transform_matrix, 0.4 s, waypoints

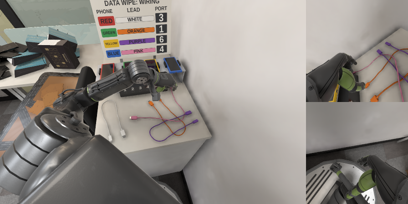R 43 -219 411, 13 57 -81, 9 -82 -57, 96, tips 15 -12 123, 21 106 124, 4 106 125, -13 107 122, -28 104 102. L 464 250 996, 24 11 -97, -84 52 -15, 43, tips 15 -9 124, 15 -89 126, 6 -43 74, -10 -40 66, -21 -39 59. Base. Head 37 50. Camera 82 47 1433, 52 38 -77, 60 -80 0
right matrix: 0.988 0.090 0.126 0.043 0.001 -0.819 0.574 -0.219 0.155 -0.567 -0.809 0.411; gripper: 0.096; thumb: 0.015 -0.012 0.123; index: 0.021 0.106 0.124; middle: 0.004 0.106 0.125; ring: -0.013 0.107 0.122; little: -0.028 0.104 0.102
left matrix: -0.483 -0.843 0.236 0.464 -0.849 0.517 0.107 0.250 -0.212 -0.149 -0.966 0.996; gripper: 0.043; thumb: 0.015 -0.009 0.124; index: 0.015 -0.089 0.126; middle: 0.006 -0.043 0.074; ring: -0.010 -0.040 0.066; little: -0.021 -0.039 0.059
base: 0.000 0.000 0.000
head: 0.639 0.873

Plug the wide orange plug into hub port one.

right matrix: 0.988 0.089 0.125 0.043 0.001 -0.819 0.574 -0.219 0.154 -0.567 -0.809 0.411
left matrix: -0.415 -0.890 0.187 0.447 -0.876 0.447 0.184 0.281 -0.247 -0.087 -0.965 0.974; gripper: 0.025; thumb: 0.015 -0.020 0.124; index: 0.015 -0.075 0.126; ring: -0.010 -0.040 0.065
